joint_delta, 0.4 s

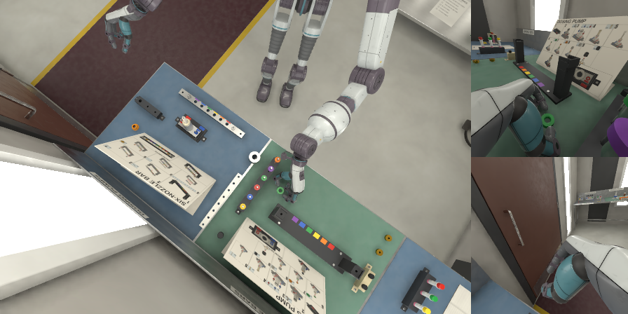R joints -8 54 37 125 18 -92 115, 498 -703 1102, 63 -11 -77, -18 -98 -1, 13, tips 22 35 153, 23 81 155, 9 54 92. L joints 49 19 -38 82 1 -60 94, 885 96 857, 41 -43 -80, -73 -69 0, 25, tips 24 -26 133, 25 -89 135, 9 -54 93. Torso joints 530. Base. Camera 990 -75 2014, -18 -6 -98, -25 97 -1

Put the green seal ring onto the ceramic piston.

R500500500500500500500501t500500500i500500500m500500500 L497498500493496508501501t500500500i500500500m500500500
